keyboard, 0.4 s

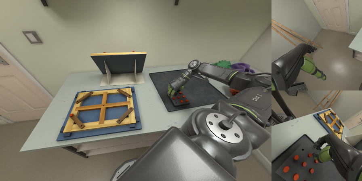R 270 479 433, 0 100 0, -92 0 -39, 20, tips 15 29 125, 24 64 125, 7 64 126, -10 40 66, -22 39 60. L -524 128 -142, 0 100 0, 96 0 -29, 96, tips 15 12 123, 21 -106 124, 4 -106 125, -13 -107 122, -28 -104 102. Base. Head -38 45. Camera 550, 0 71 71, 100 0 0

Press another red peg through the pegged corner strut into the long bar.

R> d14 f5 w2 x1
